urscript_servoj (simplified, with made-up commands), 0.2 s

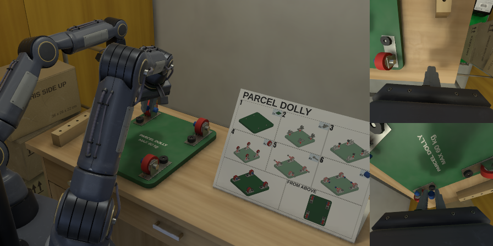R joints -33 39 -14 78 11 52 -50, 552 38 872, 19 41 -89, -91 42 0, 16. L joints -4 53 -6 39 -16 89 0, 643 249 855, 0 0 -100, 1 100 0, 0. Torso joints 337. Base. Camera -404 -833 1550, 69 52 -50, 59 -80 -2
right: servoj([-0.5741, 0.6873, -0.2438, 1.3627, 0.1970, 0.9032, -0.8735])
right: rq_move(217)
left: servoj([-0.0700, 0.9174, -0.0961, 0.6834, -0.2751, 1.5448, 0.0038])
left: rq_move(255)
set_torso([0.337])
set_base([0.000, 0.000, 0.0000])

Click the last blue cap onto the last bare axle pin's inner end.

right: servoj([-0.5744, 0.6858, -0.2438, 1.3642, 0.1968, 0.9026, -0.8737])
right: rq_move(255)
left: servoj([-0.0707, 0.9162, -0.0963, 0.6851, -0.2754, 1.5443, 0.0045])
set_base([-0.001, -0.003, 0.0058])
